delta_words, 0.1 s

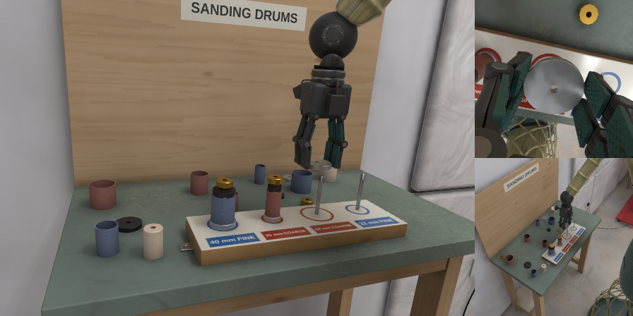R 172 178 673, 0 100 0, 97 0 26, 54. Camera 1180, 1 27 96, 100 -5 0

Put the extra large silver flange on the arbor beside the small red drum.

R right 4 down 6 near 19 close 10
